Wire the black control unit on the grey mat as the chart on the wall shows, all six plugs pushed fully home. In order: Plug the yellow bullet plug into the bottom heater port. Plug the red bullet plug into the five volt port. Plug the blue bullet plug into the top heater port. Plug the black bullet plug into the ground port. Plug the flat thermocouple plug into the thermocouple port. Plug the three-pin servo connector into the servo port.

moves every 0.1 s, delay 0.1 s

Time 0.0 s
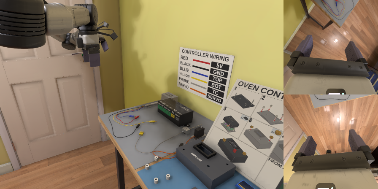C524 R443544425500600500548500412094e430504344 L434542511538580453445479419094e362537585

hold
B504500500
B513500500
B526500500
B540500500
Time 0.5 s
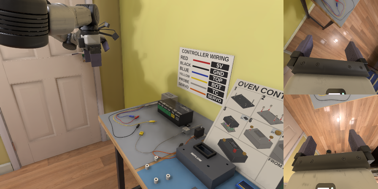C524 R445545426500600500548500412094e431504345 L436542512538580453445479419094e364537586

B551500500
B559500500
B563500500
B565500500
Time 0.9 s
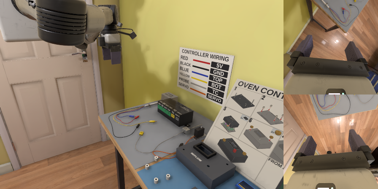C524 R464544437500600500548500412094e449504354 L455542523538580453445479419094e381537595

B564500500
B560500499
B552500499
B542500500
